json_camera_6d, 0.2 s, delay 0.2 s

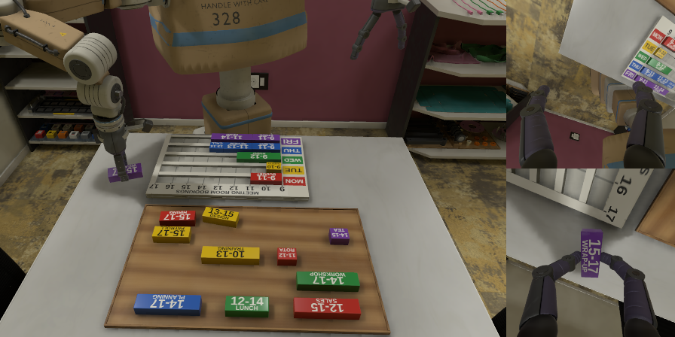R -314 2 940, -5 67 74, 28 72 -63, 24, tips 0 -20 146, 0 20 146. L 312 -297 958, 0 78 63, -89 28 -35, 126, tips 0 75 146, 0 -74 147. Base. Camera 661, 0 -78 -63
{"right": {"position": [-0.314, 0.002, 0.940], "rotation": [0.959, -0.177, 0.220, 0.278, 0.722, -0.633], "gripper": 0.024, "thumb": [0.000, -0.020, 0.146], "index": [0.000, 0.020, 0.146]}, "left": {"position": [0.312, -0.297, 0.958], "rotation": [0.448, 0.565, -0.693, -0.894, 0.281, -0.349], "gripper": 0.126, "thumb": [0.000, 0.075, 0.146], "index": [0.000, -0.074, 0.147]}, "base": [0.000, 0.000, 0.000]}

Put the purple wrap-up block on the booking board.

{"right": {"position": [-0.311, 0.000, 0.941], "rotation": [0.959, -0.176, 0.222, 0.279, 0.721, -0.634], "gripper": 0.009, "thumb": [0.000, -0.004, 0.139], "index": [0.000, -0.005, 0.135]}, "left": {"position": [0.315, -0.298, 0.960], "rotation": [0.448, 0.564, -0.693, -0.894, 0.278, -0.352], "gripper": 0.126, "thumb": [0.000, 0.075, 0.146], "index": [0.000, -0.074, 0.147]}, "base": [-0.005, 0.096, -0.126]}
